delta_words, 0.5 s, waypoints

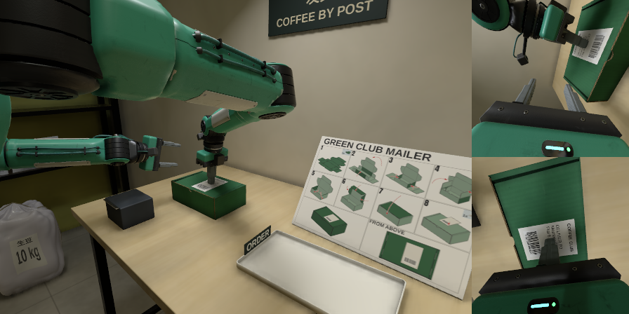R -96 344 899, -10 99 10, 69 0 72, 0. L -222 245 903, 66 27 70, -18 96 -19, 59. Base. Camera 436, 0 27 96, 100 1 0

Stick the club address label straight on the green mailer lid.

R left 24 up 6 near 26 tipaway 0 L left 1 up 1 B500500500
